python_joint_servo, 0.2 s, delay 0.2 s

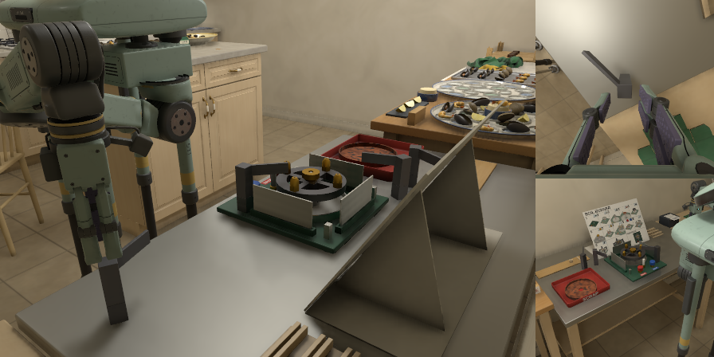R joints 87 108 -76 76 -75 108 -70, 610 -410 140, -1 1 -100, 90 -45 -1, 44. Torso joints 553. Base. Camera 1114 -643 445, -60 70 -40, 76 64 -2
arm.servo_j([1.525, 1.886, -1.327, 1.330, -1.304, 1.878, -1.224])
arm.gripper.move(0.044)
torso.move(0.553)
base.move(0.000, 0.000, 0.000)

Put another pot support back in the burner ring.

arm.servo_j([1.539, 1.897, -1.366, 1.356, -1.287, 1.834, -1.222])
